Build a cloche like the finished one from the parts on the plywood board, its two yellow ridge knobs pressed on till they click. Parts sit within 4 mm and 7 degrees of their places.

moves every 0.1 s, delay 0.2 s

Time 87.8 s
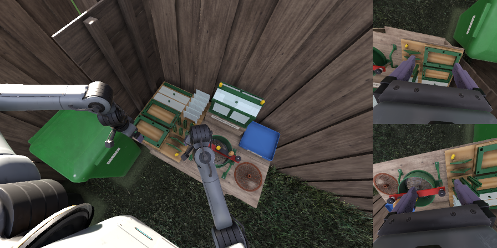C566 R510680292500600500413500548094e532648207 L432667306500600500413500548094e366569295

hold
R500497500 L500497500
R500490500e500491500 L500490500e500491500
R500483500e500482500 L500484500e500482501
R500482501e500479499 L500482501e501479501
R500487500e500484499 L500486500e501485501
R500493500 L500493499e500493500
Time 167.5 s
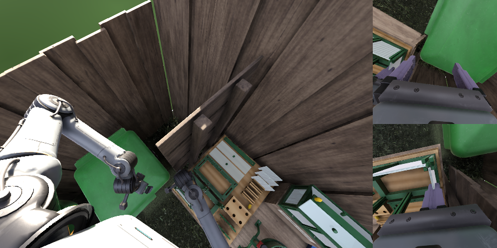C567 R499725256500600500432500573003e543652180 L446700252500600500412500548094e393603304

hold
hold
hold
R500498501
R500488501
R501477500
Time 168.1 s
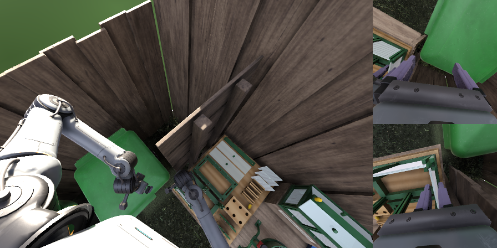C567 R499725256500600500432500573020e543652180 L446700252500600500412500548094e393603304

R508471500500503500500
R517470500500506500500
R532481499500512500500
R545494498500517500500
R552500498500519500500
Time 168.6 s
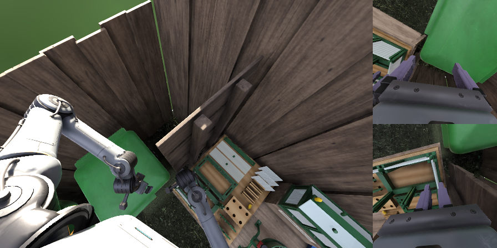C567 R502713256500600500435500576020e543652176 L446699252500600500412500548094e393603304

R552501498500519500500
R551501498500519499500
R551500499500518499500
R552501499500519499500
R551502499500519500500
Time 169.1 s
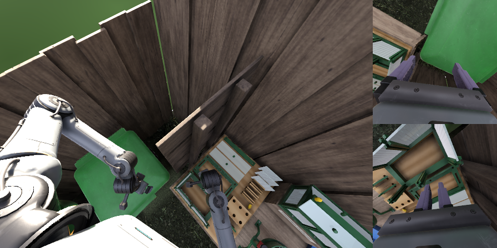C567 R529712255500600500465500594020e543651166 L446699252500600500412500548094e393603304

R551502499500519500500
R550503499500519499500
R550503499500519499500
R551504498500519500500
R551503499500519500500
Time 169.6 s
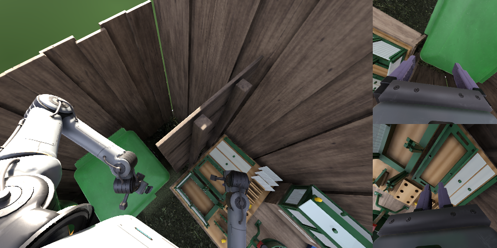C567 R558713254500600500500500600020e539651166 L446700252500600500412500548094e393603304

R551503499500518499500
R552503499500518499500
R551504499500519499500
R551504499500519499500
R551504499500519500500
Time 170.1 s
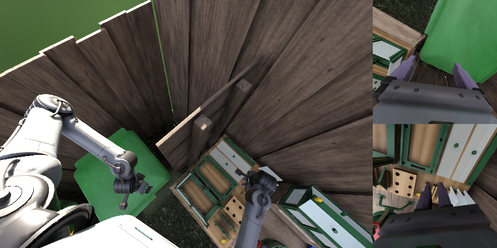C567 R586715253500600500536500593020e540652176 L446700252500600500412500548094e393603304

R550506499500519500500
R546509499500518499500
R535512498500514499500e520496514
R521513499500510500500
R509508499500505500500
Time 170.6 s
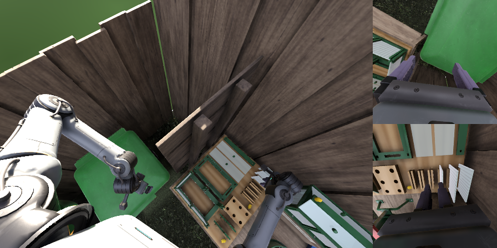C567 R613718253500600500567500575020e550651190 L446699252500600500412500548094e393603304

R502502500
R500500500
hold
R500502500
R500510500
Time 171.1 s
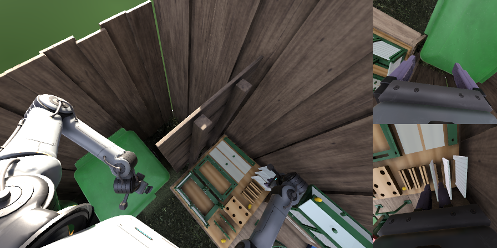C567 R619722252500600500573500568020e554650192 L446700252500600500412500548094e393603304

R500519500
R500520501
R500516500
R500509500500500499500
R500503500
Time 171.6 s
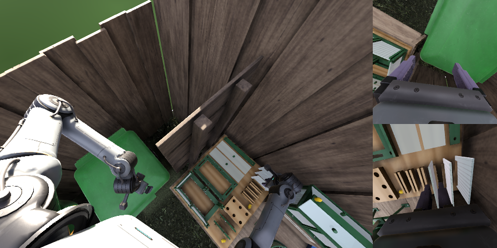C567 R619729253499600500573500568020e554650194 L446700252500600500412500548094e393603304

hold
R500500500500500500480
hold
hold
hold
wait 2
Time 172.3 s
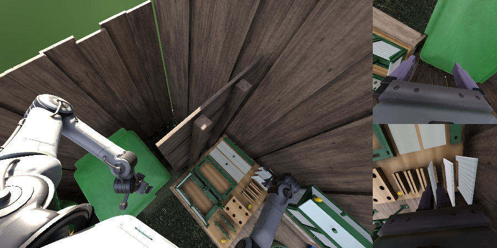C567 R619731252500600500573500568006e555650194 L446700252500600500412500548094e393603304

R500498500
R500488500
R499476500
R495464497
R489457493
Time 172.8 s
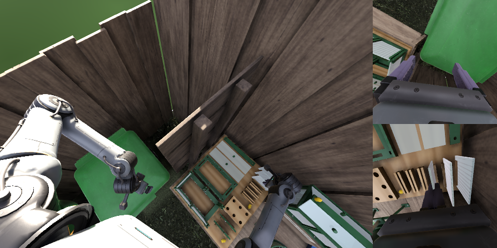C567 R619727252500600500573500568003e554650193 L446700252500600500412500548094e393603304

R477461485
R465469479
R459473475
R459473475
R460474475e475497465
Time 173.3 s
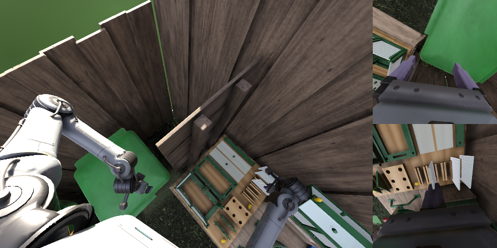C567 R607707245501600500573499568003e546652182 L446700252500600500412500548094e393603304

R459475476e476495465
R455477481e482493465
R453480488e489491466
R451488500
R449495512
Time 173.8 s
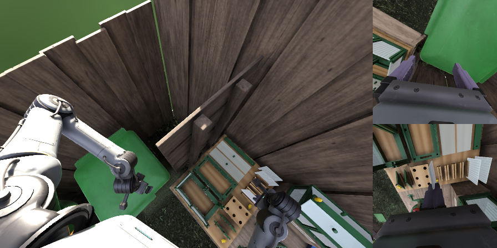C567 R584693234501600500573499568003e533650161 L446700252500600500412500548094e393603304

R449499520
R450501522
R451502523
R450502523
R450502523
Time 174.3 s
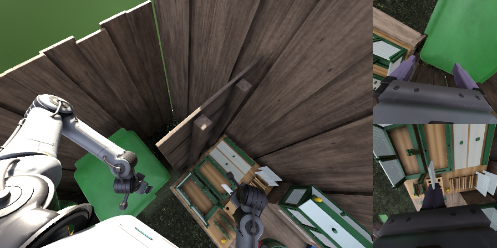C567 R556691241501600500573499568003e540648153 L446700252500600500412500548094e393603304

R451503523
R451504522
R452504520
R462505513
R475506505
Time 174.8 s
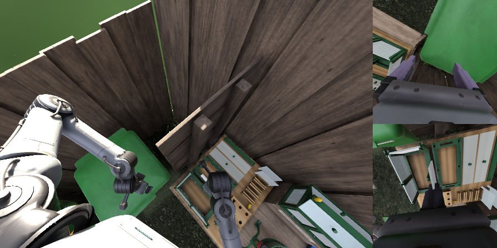C567 R529692253501600500573499568003e548651164 L446700252500600500412500548094e393603304

R488504501e494501503
R496501500
hold
hold
R501504501
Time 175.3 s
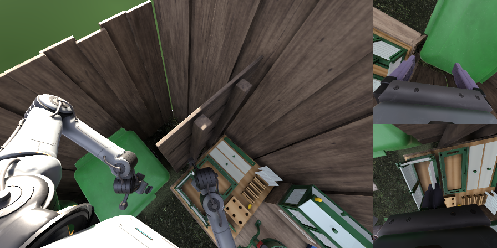C567 R519694256500600500573500568003e546652170 L446700252500600500412500548094e393603304

R501508500
R501511500
R501512500
R500512500
R500514500
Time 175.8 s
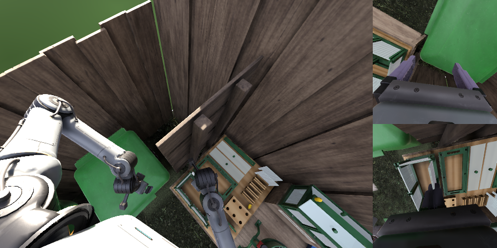C567 R520697256500600500573500568003e546652170 L446700252500600500412500548094e393603304

R500521500
R500528500
R500532500
R500533500
R500531500
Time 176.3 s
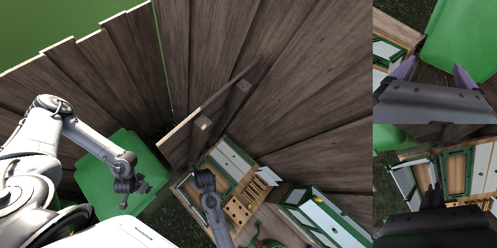C567 R520709256500600500573500568003e546652169 L446700252500600500412500548094e393603304

R500527500
R500521500
R500514500
R500507500
hold
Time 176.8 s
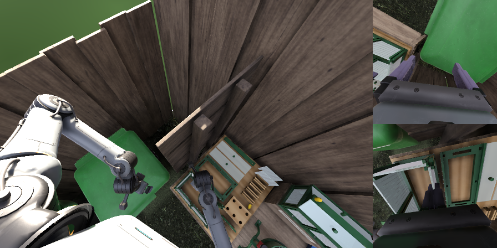C567 R520724256500600500573500568003e544652170 L446700252500600500412500548094e393603304

hold
R500500499500500500517
hold
hold
hold
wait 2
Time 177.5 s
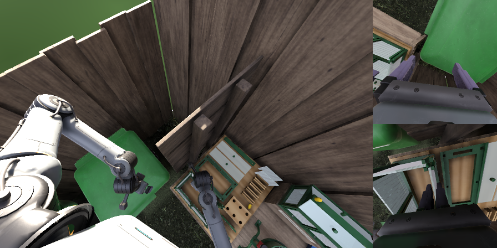C567 R520725256500600500573500568019e544652170 L446700252500600500412500548094e393603304

R500495500
R500485500
R505475501
R513469501
R526474501
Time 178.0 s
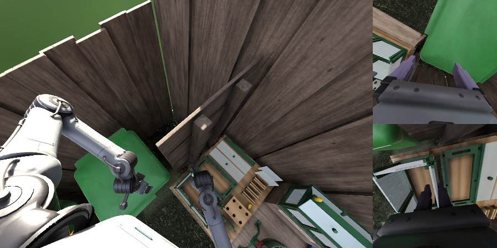C567 R520720256500600500573500568020e544652170 L446700252500600500412500548094e393603304

R539488501
R548498502
R550501502
R550502502
R550502502
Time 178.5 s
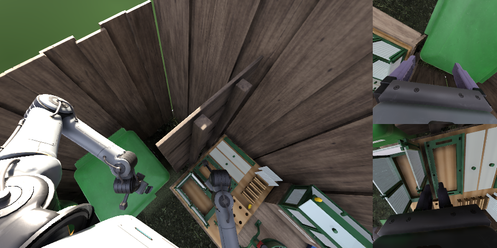C567 R539712256500600500573500568020e543651166 L446700252500600500412500548094e393603304

R550503502
R550503503
R550503502
R551503502
R550503502
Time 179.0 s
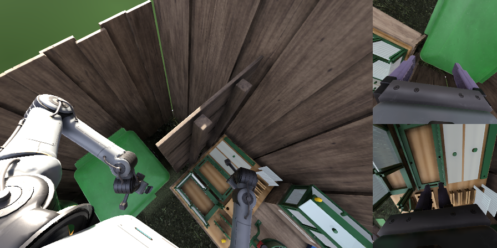C567 R567713257500600500573500568020e539652170 L446700252500600500412500548094e393603304

R550503502
R550503502
R550503502500500500500
R550502502
R550502502
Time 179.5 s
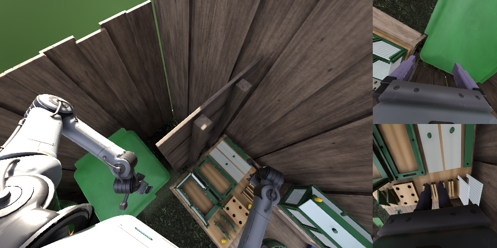C567 R595715258500600500573500568020e543652182 L446700252500600500412500548094e393603304

R549505502
R548509502e534492518
R539511501
R526511500
R512510500
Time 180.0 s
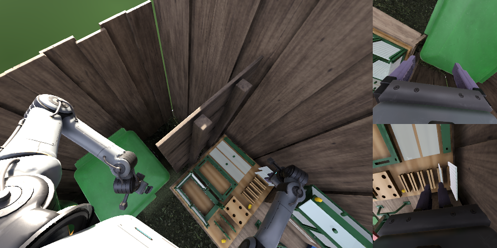C567 R621719259500600500573500568020e558649194 L446700252500600500412500548094e393603304

R504505501
R501501500
hold
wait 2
R500510500
R500520500
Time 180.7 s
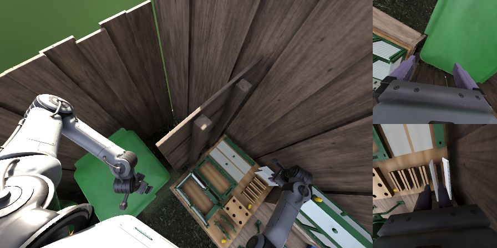C567 R626722259500600500573500568020e564647197 L446699252500600500412500548094e393603304

R500521500
R500516500
R500509500
R499503500
hold
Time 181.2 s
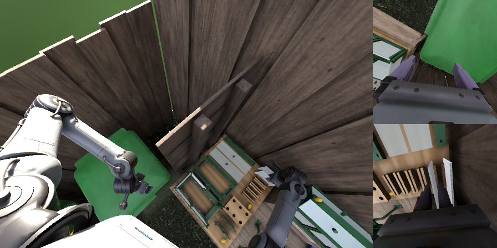C567 R626730259500600500573500568020e567646198 L446699252500600500412500548094e393603304

R500500500500500500480
hold
hold
hold
hold
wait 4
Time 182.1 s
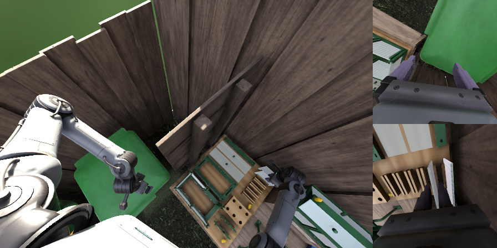C567 R626731259500600500573500568020e567646198 L446699252500600500412500548094e393603304

hold
hold
hold
Re493501505
Re489501508
Re491500508
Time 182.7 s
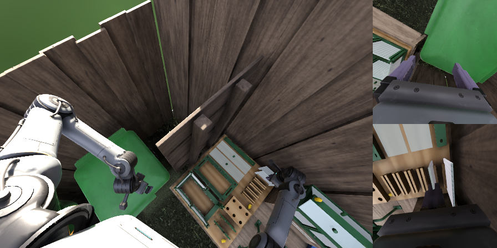C567 R627731259500600500573500568003e567646198 L446699252500600500412500548094e393603304

Re493499508
R500494500
R499484501
R499472499
R497462498
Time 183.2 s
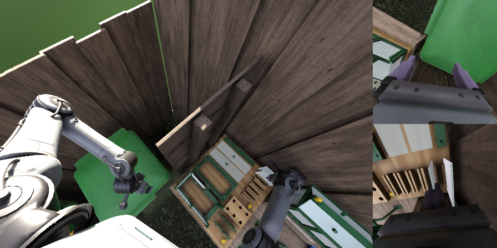C567 R626729259500600500573500568003e562647202 L446700252500600500412500548094e393603304

R489463493500495500500
R480470488500488500500
R472477483499483500500
R470479481499482500500
R469480481500482501500
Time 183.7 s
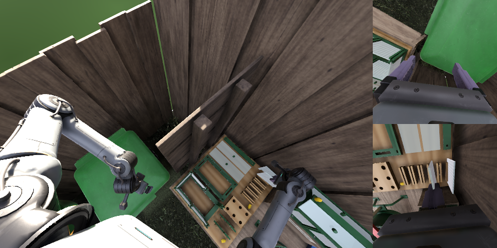C567 R620711256501600500564499576003e556650194 L446700252500600500412500548094e393603304

R469481481500482501500
R469480481499482500500
R469480481499482500500
R469481481500482501500
R469482481500482501500
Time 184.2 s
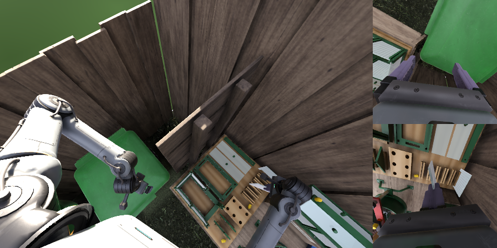C567 R603699245501600500535500594003e543652180 L446700252500600500412500548094e393603304

R468485482500482500500
R467489482499482500500
R465493482499483501500
R464497482500483501500
R464500482500482500500
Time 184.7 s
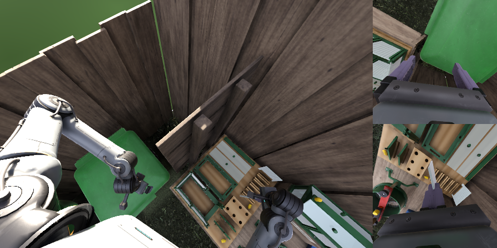C567 R585691235501600500501500600003e530651167 L446700252500600500412500548094e393603304

R464501482500482500500
R463501482500483501500
R463502482500483501500
R463502482500482500500
R463502482500482500500
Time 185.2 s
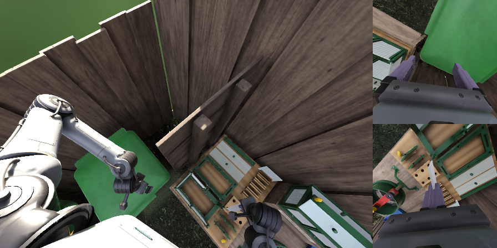C567 R565691225500600500468500595003e519644150 L446700252500600500412500548094e393603304

R464502482500483500500
R464503483500483501500
R469505484500485501500
R476506488500488501500
R487504493500493500500
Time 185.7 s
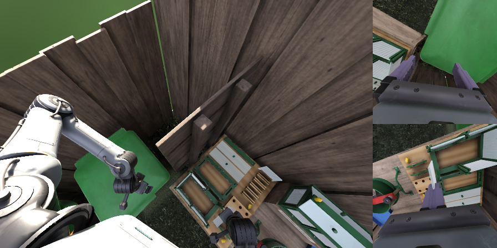C567 R545692215500600500438500579003e525634129 L446700252500600500412500548094e393603304

R495502498
R499501500
R500500500500500501500
hold
R500500500
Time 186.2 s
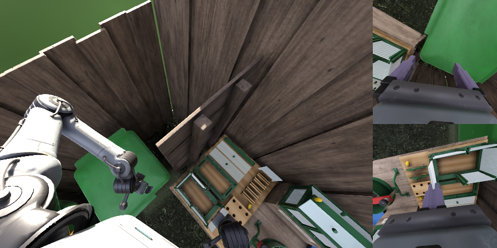C567 R540694213500600500432500573003e534631124 L446700252500600500412500548094e393603304

hold
R500502500
R500506500
R501510500
R501512500
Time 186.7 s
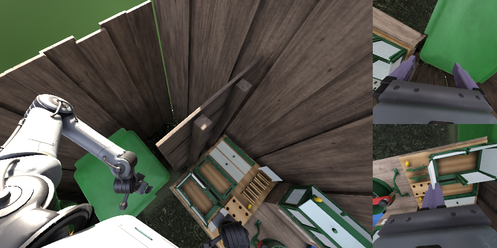C567 R540694213500600500432500573003e532631124 L446700252500600500412500548094e393603304

R500512500
R500512500
R500517500
R500526500
R500531500
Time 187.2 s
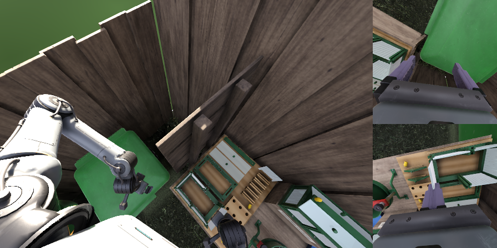C567 R540701213500600500432500573003e537632124 L446700252500600500412500548094e393603304

R500533501
R499532500e531505511
R500530500e527504511
R501524500e515503508
R499517499500500500500e507503505
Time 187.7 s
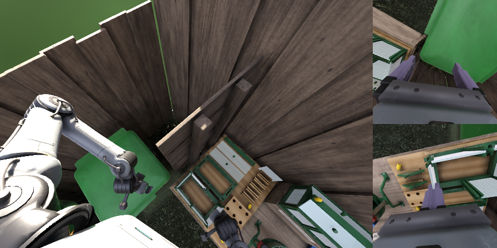C567 R540719213500600500432500573003e552635128 L446700252500600500412500548094e393603304

R500509500
R501503500
hold
hold
R500501500500500500517
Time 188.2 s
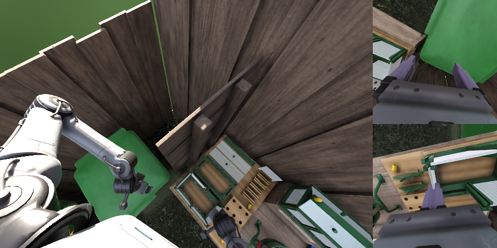C567 R540725213500600500431500573003e557636131 L446699252500600500412500548094e393603304

hold
hold
hold
R501500500
hold
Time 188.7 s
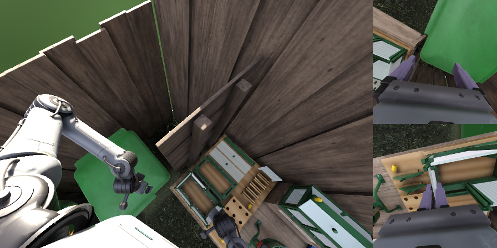C567 R540725213500600500431500573018e556636131 L446700252500600500412500548094e393603304

R500497500
R499487500
R500477501500501500500
R505471504500503500500
R514472509500506500500
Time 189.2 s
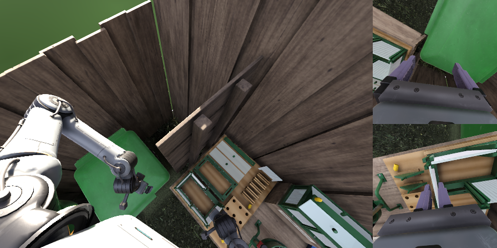C567 R540721213500600500432500573020e555635130 L446699252500600500412500548094e393603304

R526483515500512500500
R536495520500517499500
R540500523500519499500
R541500523500519500500
R540500523500519500500
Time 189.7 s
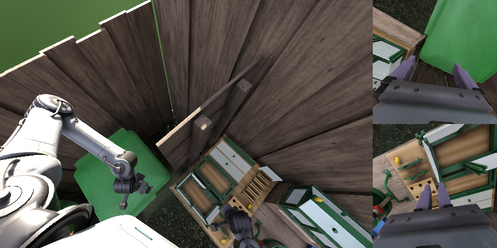C567 R553712220500600500448500586020e532638133 L446699252500600500412500548094e393603304

R540501524500519499500
R542502524499519499500
R541502523500519500500
R540502524500518500500
R539503523500518499500
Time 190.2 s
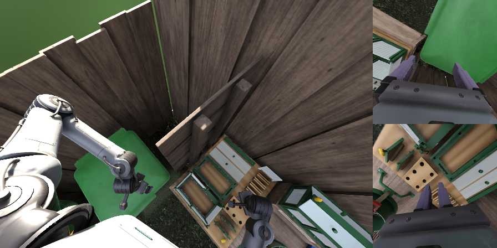C567 R575713233500600500483500598020e525647156 L446700252500600500412500548094e393603304

R541503523500519499500
R540503522500519499500
R540503523500519499500
R540503522500519500500
R540503523500518500500
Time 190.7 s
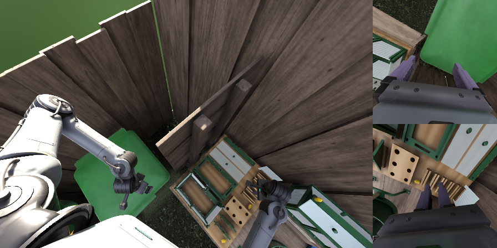C567 R597714245500600500518500598020e537652175 L446699252500600500412500548094e393603304

R540503523500518499500
R540503523500519499500
R539503522500519500500
R538506522501519500500
R535509520501518499500
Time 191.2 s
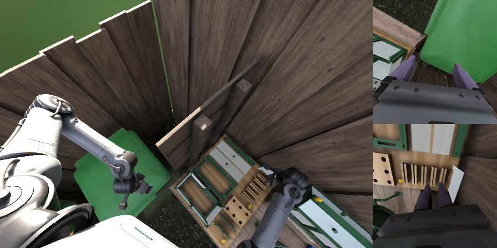C567 R619716258500600499552501585020e555650192 L446699252500600500412500548094e393603304

R526512515500514499500
R516512509500509499500
R507508504500505500500
hold
hold
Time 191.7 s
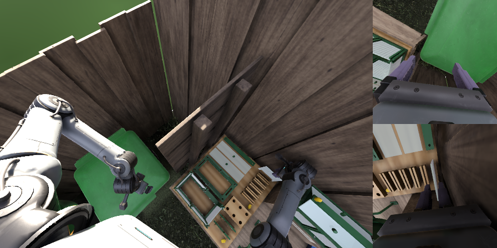C567 R633722266500600500573500569020e569643206 L446700252500600500412500548094e393603304

hold
hold
R500501500
R500510500
R500519500
R499520500
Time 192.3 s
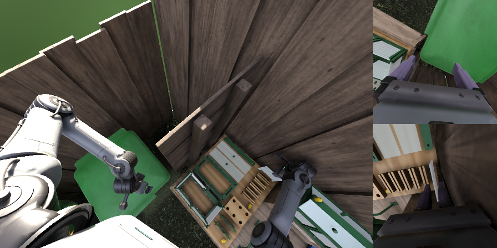C567 R634722266500600500573500568020e570643207 L446700252500600500412500548094e393603304

R500516500
R500509500e505498499
Re503500497
hold
R500500501500500500480
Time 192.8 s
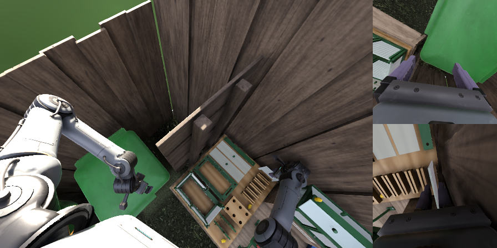C567 R633731266500600500573500568020e572641209 L446700252500600500412500548094e393603304

hold
hold
hold
hold
hold
